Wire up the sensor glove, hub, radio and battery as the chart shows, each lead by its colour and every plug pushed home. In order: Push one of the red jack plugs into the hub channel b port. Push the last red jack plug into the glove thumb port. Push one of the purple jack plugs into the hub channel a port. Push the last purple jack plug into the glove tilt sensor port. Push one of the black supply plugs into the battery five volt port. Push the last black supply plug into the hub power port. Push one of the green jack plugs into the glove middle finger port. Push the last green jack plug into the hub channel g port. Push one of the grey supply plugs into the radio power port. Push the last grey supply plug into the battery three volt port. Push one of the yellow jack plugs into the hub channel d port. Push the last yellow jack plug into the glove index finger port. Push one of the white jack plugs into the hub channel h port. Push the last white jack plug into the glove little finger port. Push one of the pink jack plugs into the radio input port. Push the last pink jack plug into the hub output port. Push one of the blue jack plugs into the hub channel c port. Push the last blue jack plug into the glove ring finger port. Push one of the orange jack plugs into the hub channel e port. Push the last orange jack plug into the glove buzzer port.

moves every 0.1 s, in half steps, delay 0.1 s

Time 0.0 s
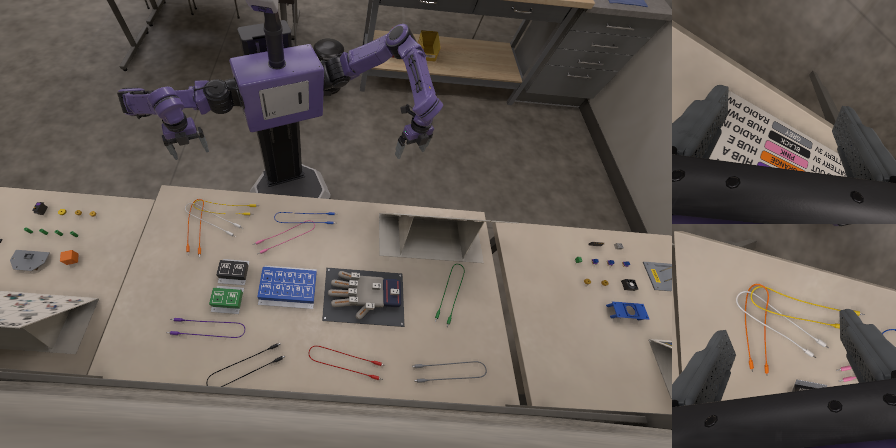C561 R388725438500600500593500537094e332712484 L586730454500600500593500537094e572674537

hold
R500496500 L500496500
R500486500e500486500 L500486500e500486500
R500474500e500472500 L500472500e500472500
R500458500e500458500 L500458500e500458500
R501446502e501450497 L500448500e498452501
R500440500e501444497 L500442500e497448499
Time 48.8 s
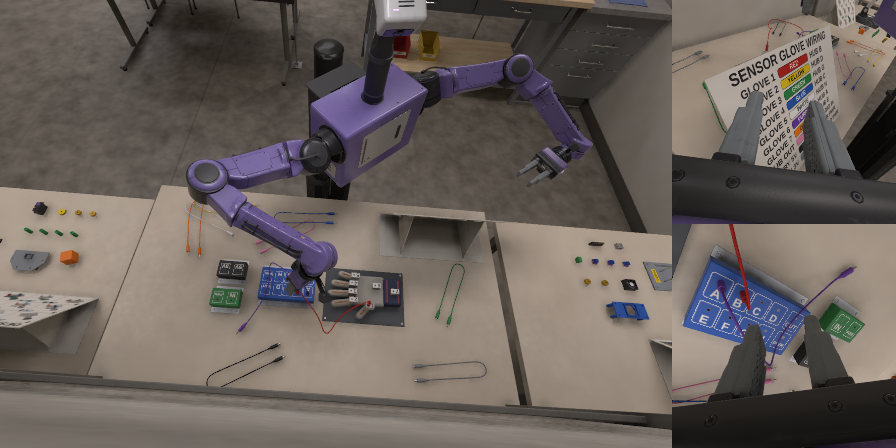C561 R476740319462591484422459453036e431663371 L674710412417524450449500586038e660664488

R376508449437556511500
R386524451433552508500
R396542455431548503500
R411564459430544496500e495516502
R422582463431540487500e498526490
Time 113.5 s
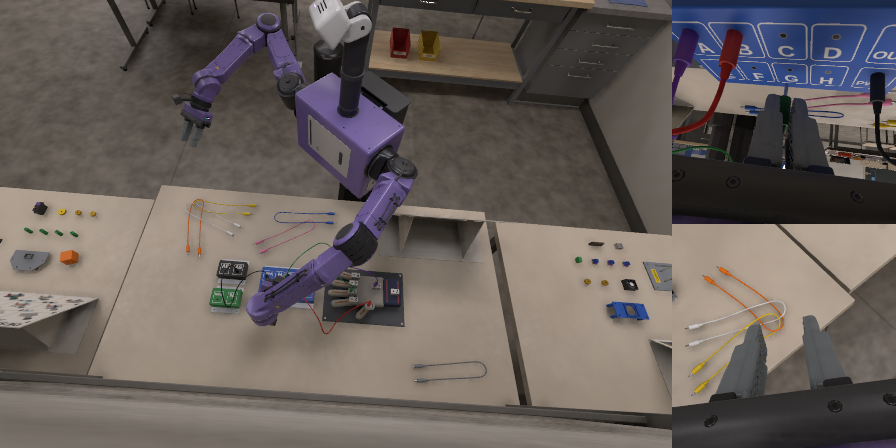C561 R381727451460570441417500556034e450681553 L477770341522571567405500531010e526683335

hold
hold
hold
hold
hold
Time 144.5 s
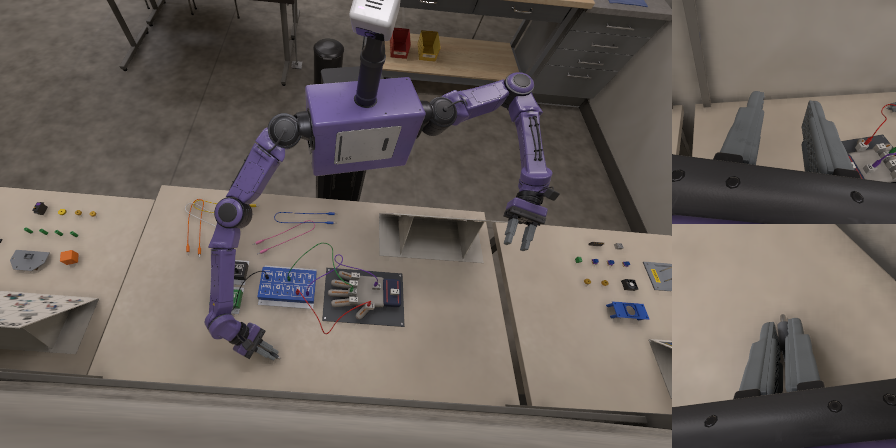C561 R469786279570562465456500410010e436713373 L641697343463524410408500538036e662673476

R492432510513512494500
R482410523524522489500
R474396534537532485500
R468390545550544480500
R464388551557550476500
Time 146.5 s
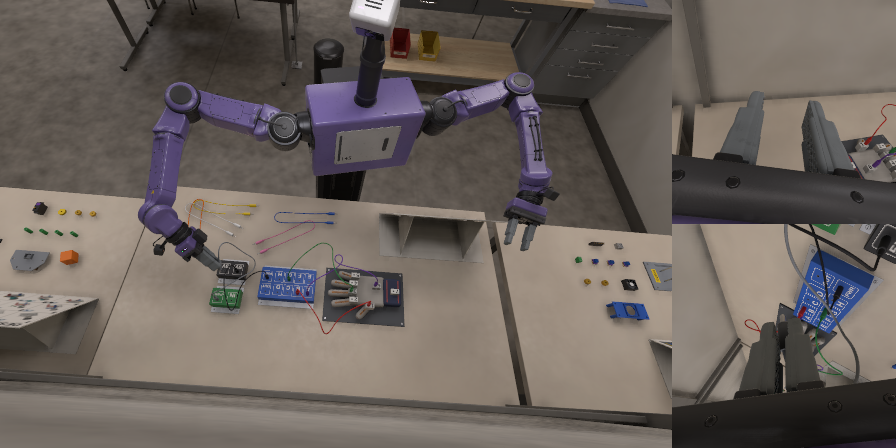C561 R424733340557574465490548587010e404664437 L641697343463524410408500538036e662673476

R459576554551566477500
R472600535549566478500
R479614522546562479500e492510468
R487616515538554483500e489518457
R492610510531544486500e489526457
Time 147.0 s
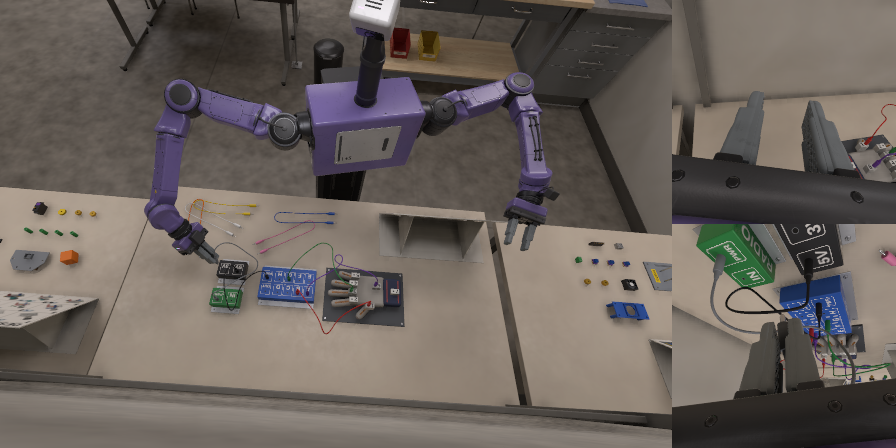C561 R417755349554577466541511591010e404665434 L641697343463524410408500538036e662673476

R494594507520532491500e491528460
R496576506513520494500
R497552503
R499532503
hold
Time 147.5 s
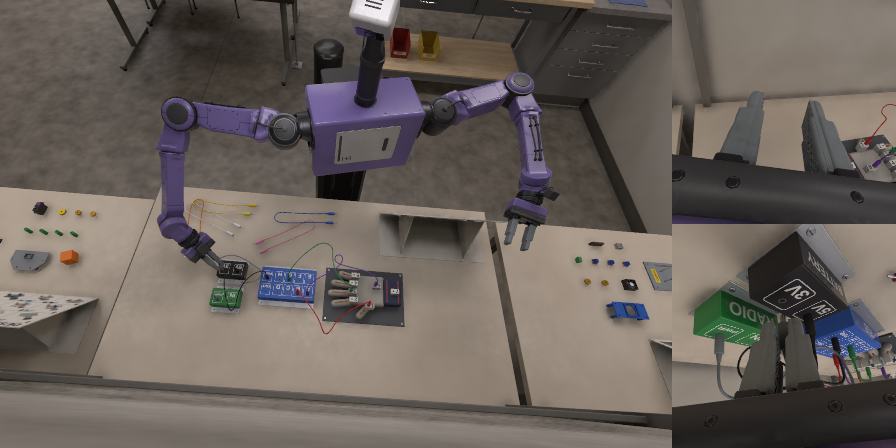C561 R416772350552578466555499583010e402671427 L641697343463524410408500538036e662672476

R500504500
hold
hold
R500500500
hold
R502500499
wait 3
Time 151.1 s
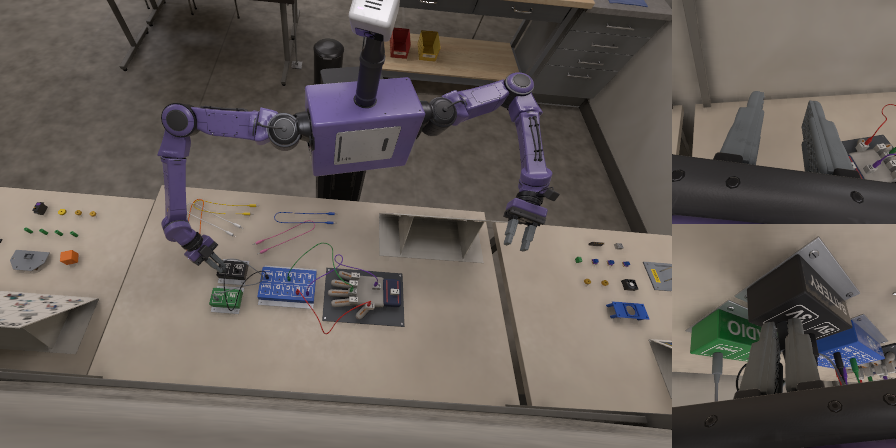C561 R417777350552579466555500583010e402673426 L641697343463524410408500538036e662673476

hold
hold
R499498503
R501500502500500500510
R501500502500500500509
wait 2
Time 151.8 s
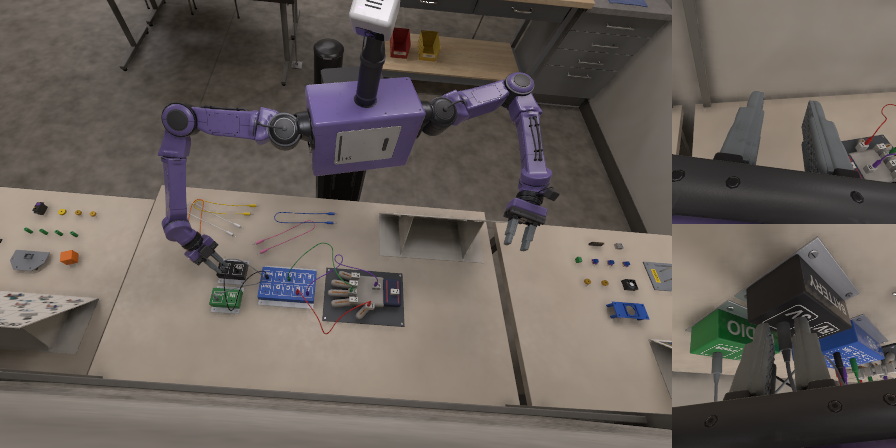C561 R417776350552579466555500583019e402673426 L641697343463524410408500538036e662672476

R498500501
R496492502
R492482506
R482466513
R473450519
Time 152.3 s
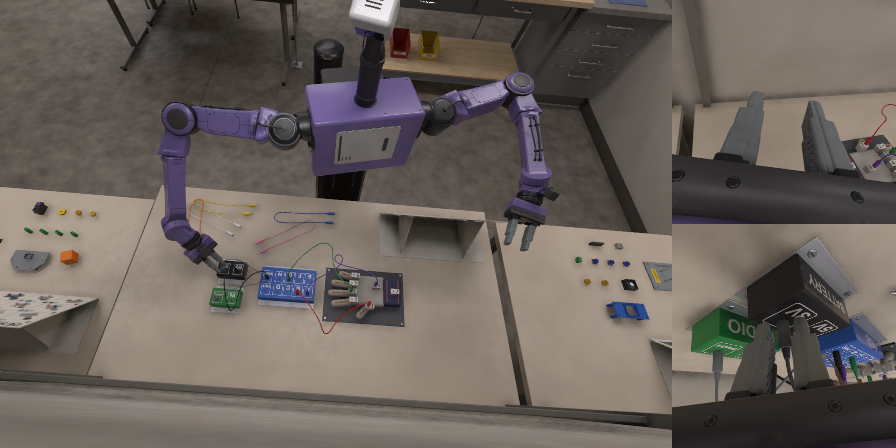C561 R415774351552579466555500583019e402671428 L641697343463524410408500538036e662672476

R466432522
R465420525e512456541
R466406522e516450541
R473396519e519450542
R485394511e521454541
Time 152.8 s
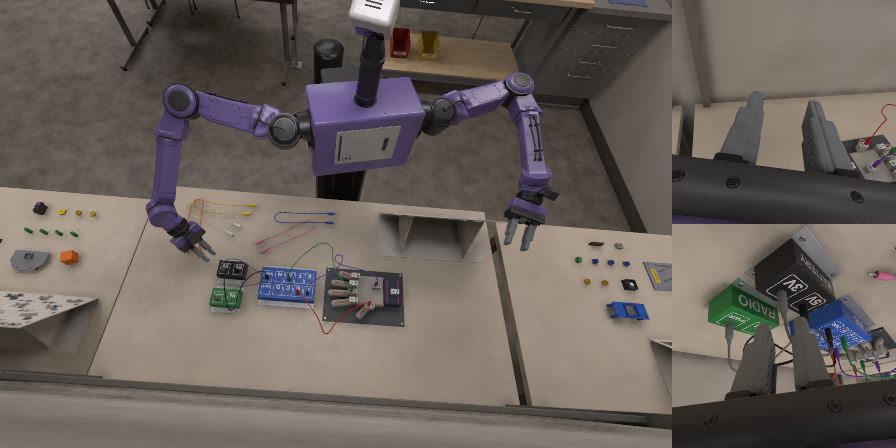C561 R408757356551579466556500583019e405662438 L641697343463524410408500538036e662673476

R492400506e520460535
R497422503e515472524
R497446499e511480515
R499472498 L500500500
hold
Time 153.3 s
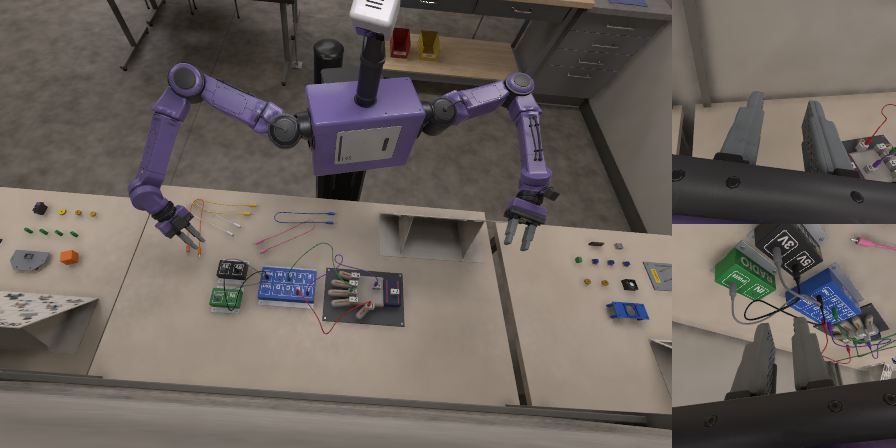C561 R407738357551579466555500583019e408655443 L641697343463524410408500538036e662673476

hold
hold
hold
R501500502 L500500500 B500500497
B500500487
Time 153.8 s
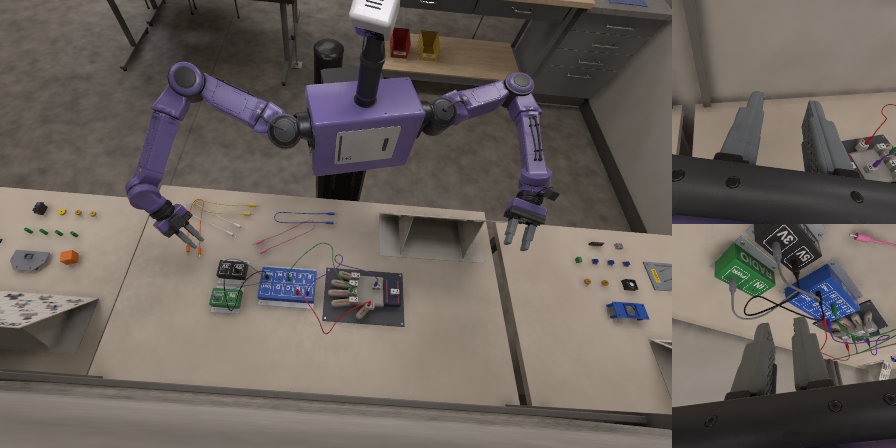C561 R406738357552579466555500583019e408655443 L641697343463524410408500538036e662673475

B500500471
R497500503 L497500497 B500500456
B500500444
B500500435
R498500501 L497498499 B500500428
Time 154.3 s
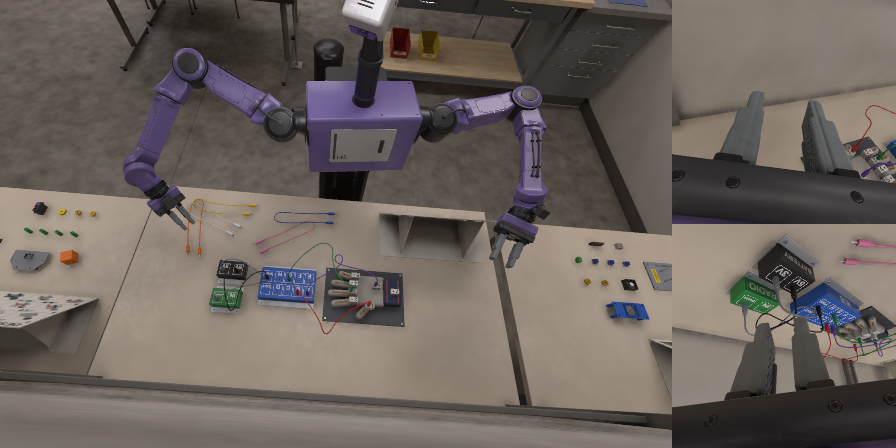C561 R392738380545579458568499573019e408655464 L621697326449524418415500553036e664673453

B500500425
B500500426
B500500431
B500500439
B500500449
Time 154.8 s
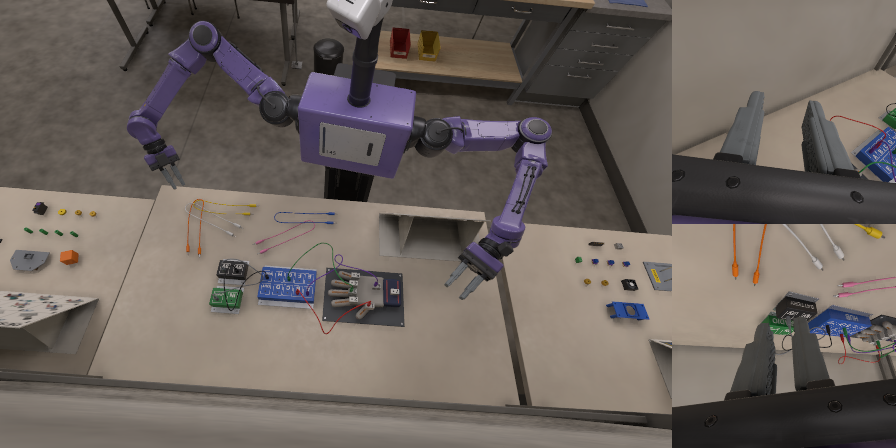C561 R377738418533579448585499553019e415655495 L585697307429524434432500573036e659673419

R502500499 B500500462
L504502500 B500500477
R501500497
R502500495 L504500500
hold
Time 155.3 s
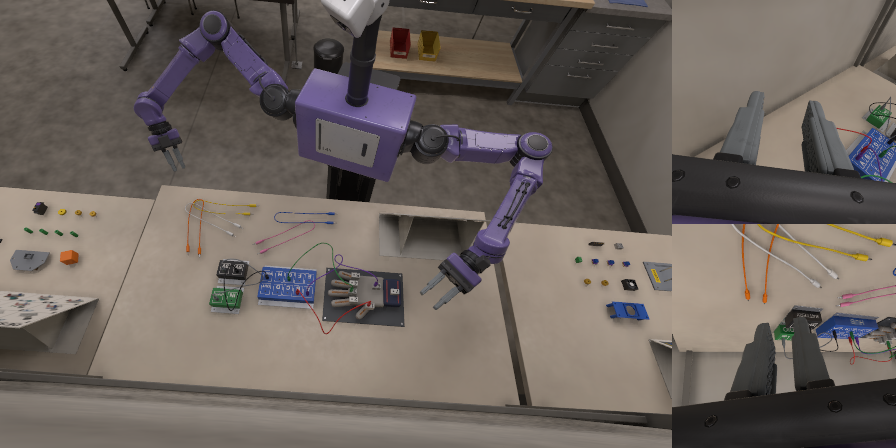C561 R375738430529579445589500546019e418655504 L573697304424524439437500578036e656673409

hold
hold
hold
R504502498499494503504
R510504498496484506513
R521508493491468515500
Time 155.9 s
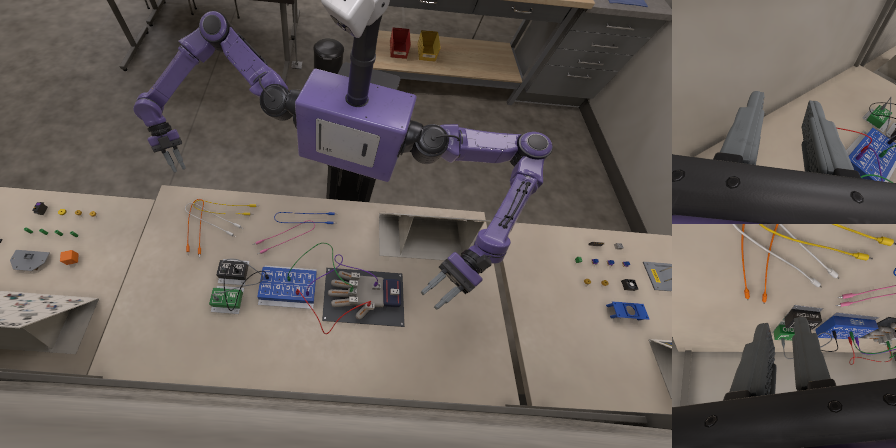C561 R376738429530579446587501550032e418655504 L574697304424524439437500578036e656673410

R531510490488454521504
R538514487484440527500
R544516487480432529500e493514499
R548518485478426530500e489514494
R548518485477426528500e489514496
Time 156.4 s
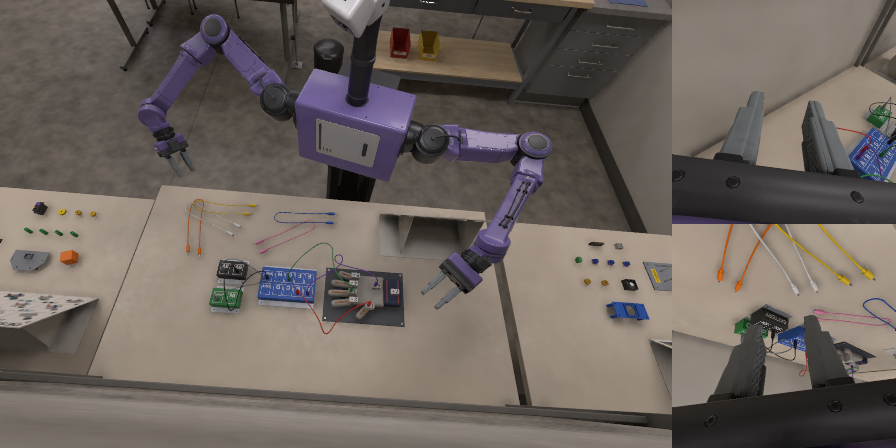C561 R383741427537579451558522578036e417659504 L574697304424524439437500578036e656673410

R548518485476426529500e489518496
R546518486472426526500e489518496
R548518485469426525500e489518494
R546516486469426523500e489516494
R549518487469426523500e488516492
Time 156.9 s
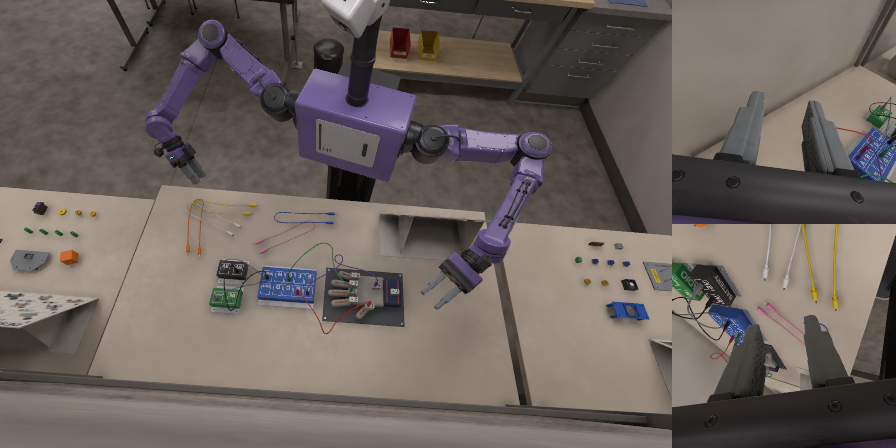C561 R396746423548578460492549587036e414663503 L574697304424524439437500578036e656673410

R549516487466426522500e487518491
R548516485465428520500e487516491
R546516486464428518500
R546518486461428515500
R546518486460428514500
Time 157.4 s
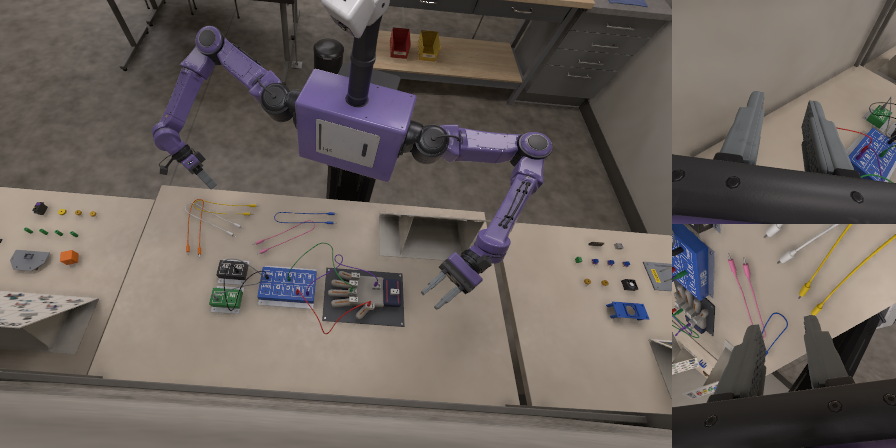C561 R405749420556577468445563555036e411667501 L574697304424524439437500578036e656673410

R546518486457428513500
R547518488457428513500e482516480
R544520487457430511500e480514476
R541524488456430509500
R535530491455432507500
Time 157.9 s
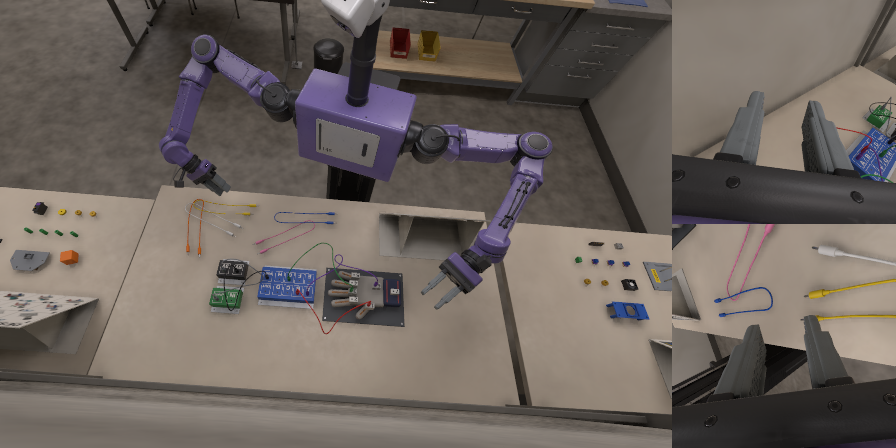C561 R416754417565573478424565494036e407672496 L574697304424524439437500578036e656673410

R532534492452432506500
R530538493451432504500
R528540494449432503500
R525542493447434500500
R524542494446436498500
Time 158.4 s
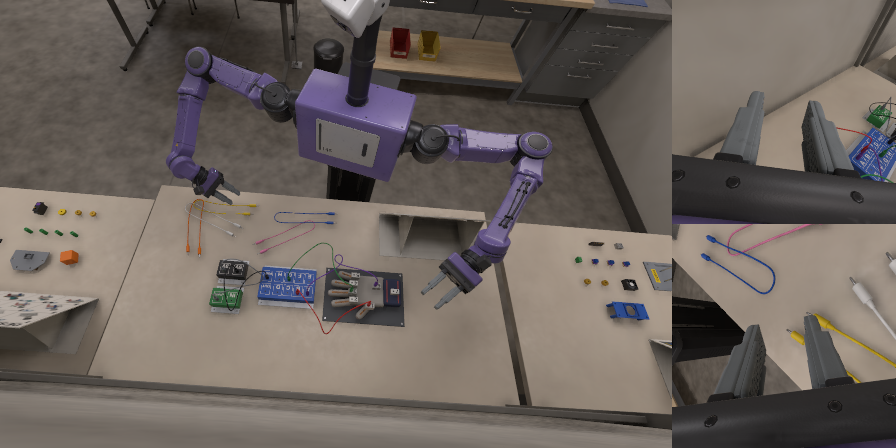C561 R423762415572569488443547433036e402678488 L574697304424524439437500578036e656673410

R523544496446436498500
R519544498448438497500
R513540499450442496500
R506536499456450496500
R503526501467464495500
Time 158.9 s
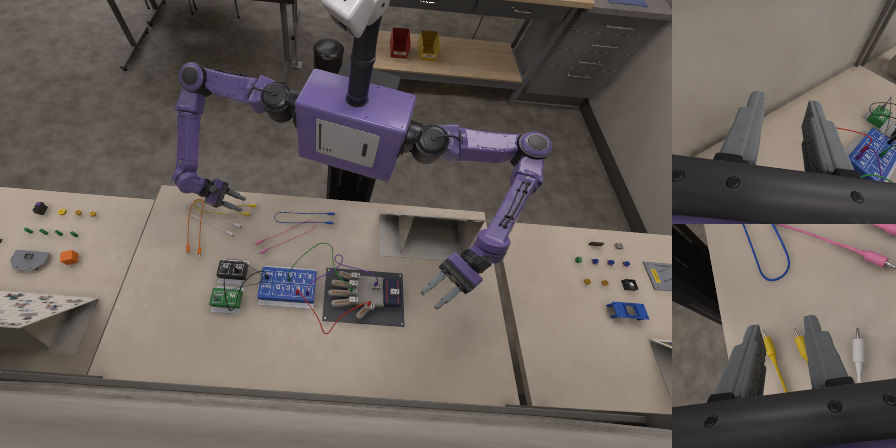C561 R427772414578563497486513402036e398683477 L574697304424524439437500578036e656673410

R502518504479476496500
R501510502488488499500
hold
hold
hold
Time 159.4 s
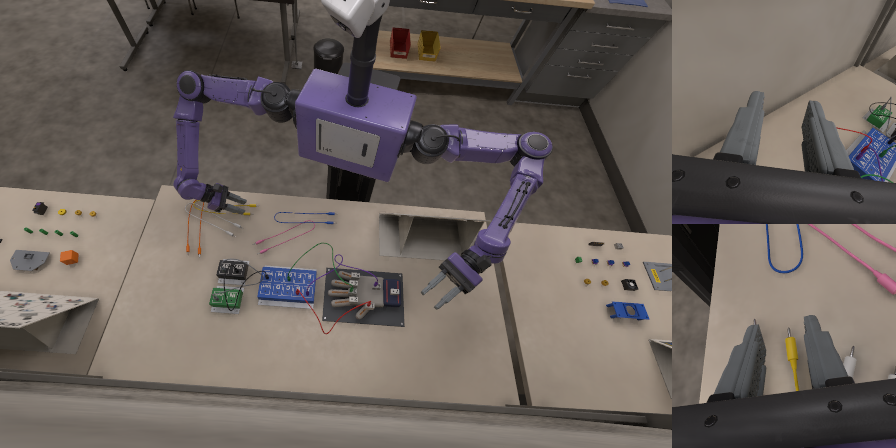C561 R428775414579561501501500400036e397685475 L574697304424524439437500578036e656673410

R502526499501500502488
R503550497
R504562498499498503500
R501554497
R500534500
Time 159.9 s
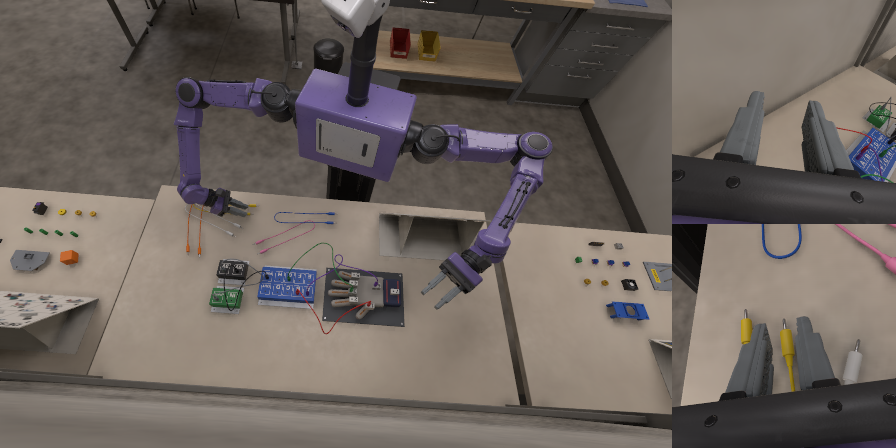C561 R428785414578562501502500400024e396688469 L574697304424524439437500578036e656673410

hold
hold
hold
R500502500500500500476
hold
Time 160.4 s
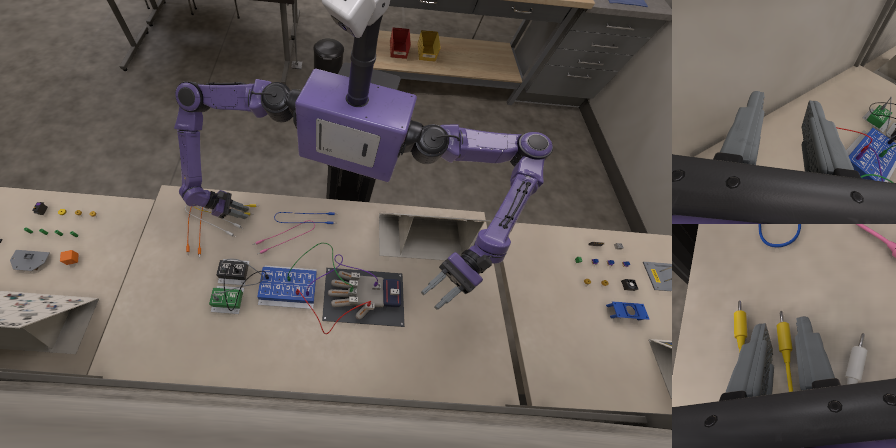C561 R428786414578562501502500400023e396689467 L574697304424524439437500578036e656673410

hold
R502502499
hold
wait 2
R502492499
R502478499
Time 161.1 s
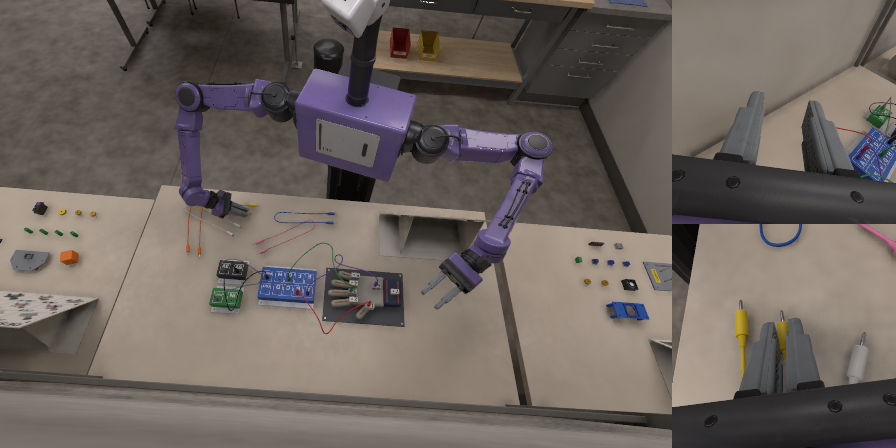C561 R428786414578562501502500400010e396689468 L574697304424524439437500578036e656673410

R496450502
R491424504496502502500
R482396504486506502500
R474376505477512502500e531446598 Le500502500
R465362509469514503500e545440605
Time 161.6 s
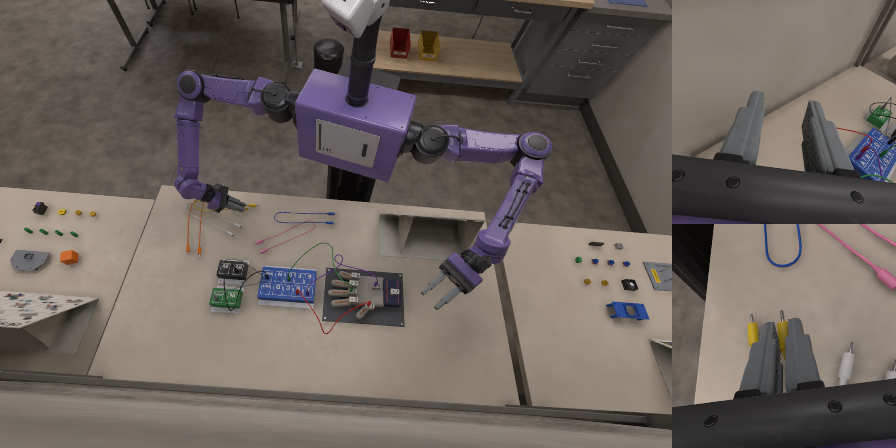C561 R425768414577564493498492400010e399681482 L574697304424524439437500578036e656673410

R461354511467516504500
R457352511465516505500
R456348509465516505500
R456348509465514505500e566478578
R457346506467514504500e558484561
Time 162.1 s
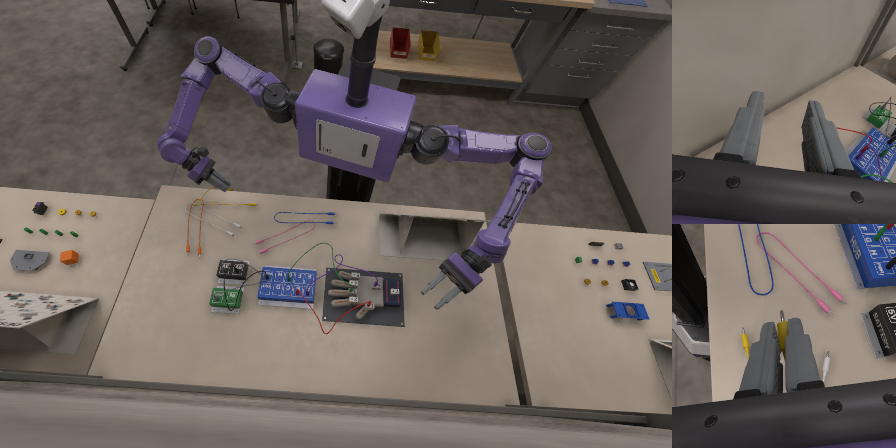C561 R417738417571563469488468406010e414672505 L574697304424524439437500578036e656673410

R455344503468514506500e554490552
R454342501468516506500e544504539
R455340498469516505500e532508527
R454336496469514505500e518508516
R457336497469514505500e507506506
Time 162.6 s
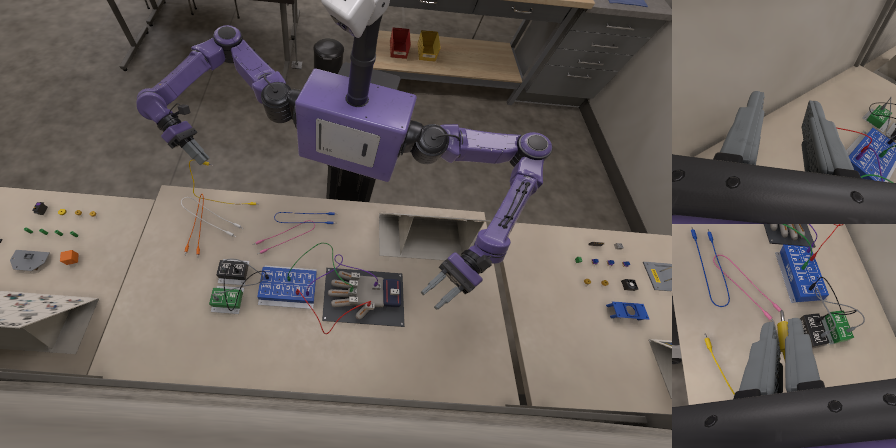C561 R406702417563556446479446419010e423671514 L574697304424524439437500578036e656673410

R460336498469514505500e501508502
R467338500471514504500e494508496
R475340498472514506500e487506491
R483346492474514505500e483500486
R489356485474514505500e478496481
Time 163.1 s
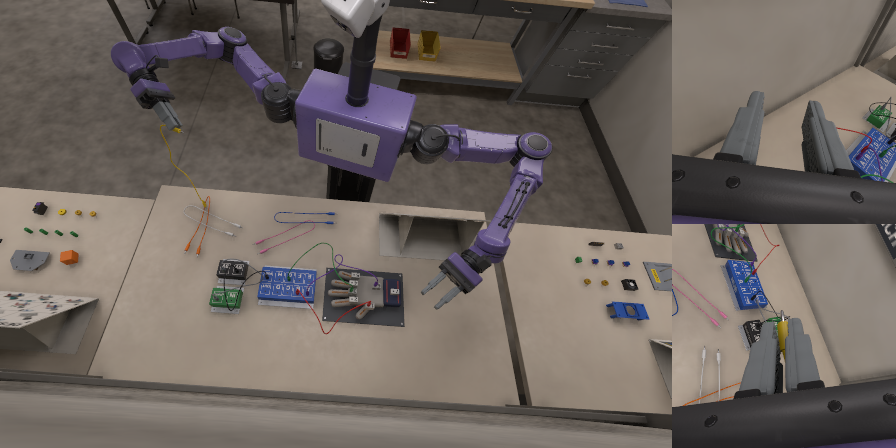C561 R398666417553546429475428435010e422672513 L574697304424524439437500578036e656673410

R492376473476512504500e475498478
R493400461476512504500e471502474
R491432447478512505500e474504477
R490458434478512505500
R491478423480512505500e469520470
